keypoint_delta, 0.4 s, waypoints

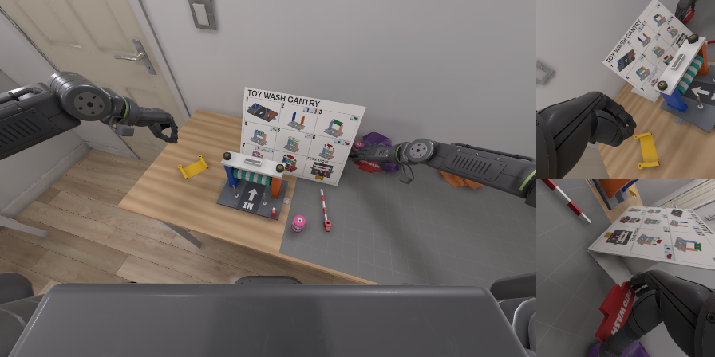R 384 540 425, 23 91 33, -87 5 49, 81, tips 13 -14 102, 18 94 102, 4 94 104, -10 87 102, -24 85 88. L -278 367 376, -1 100 -1, -58 -1 -82, 0, tips 13 -38 102, 21 -43 105, 5 -43 105, -8 -35 51, -18 -34 46. Base. Head 0 56. Camera 622, 0 83 55, 100 0 0

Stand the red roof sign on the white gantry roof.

R478450448540455538548465550t498515503i500484505m500490502r500500500l500502499 L501501500t501498500i499502500m500501499r500500499l500500500 B500500500
